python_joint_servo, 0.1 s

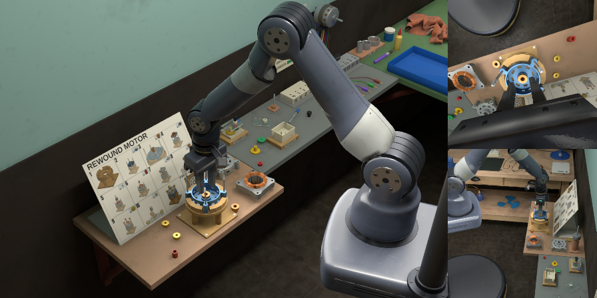R joints 8 50 89 0 40 17, 519 -61 118, 2 0 -100, 42 91 1, 31. Torso joints 495. Base. Camera 54 1064 1189, 27 -74 -62, -94 -34 -1
arm.servo_j([0.135, 0.879, 1.551, 0.006, 0.690, 0.290])
arm.gripper.move(0.031)
torso.move(0.495)
base.move(0.000, 0.000, 0.000)

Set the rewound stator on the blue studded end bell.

arm.servo_j([0.159, 0.774, 1.579, 0.001, 0.757, 0.261])
